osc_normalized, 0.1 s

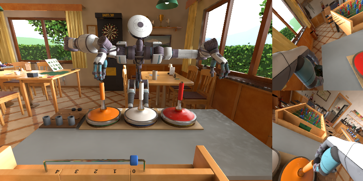R 682 -273 331, 0 -1 -100, 97 -25 1, 25, tips 21 36 153, 30 80 154, 6 82 154. L 604 571 333, -1 1 -100, -94 -34 0, 50, tips 22 -23 153, 30 -93 155, 6 -94 154. Base. Camera 1563 -43 505, -96 1 -29, 1 100 1

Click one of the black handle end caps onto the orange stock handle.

[0.000, 0.006, -0.012, 0.000, 0.000, 0.000, 0.84, 0.000, 0.000, 0.000, 0.000, 0.000, 0.000, 0.000, 0.000, 0.000, 0.000, 0.000, 0.000, 0.000, 0.000, 0.000, 0.15, 0.000, 0.000, 0.000, 0.000, 0.000, 0.000, 0.000, 0.000, 0.000, 0.000, 0.000, 0.000]
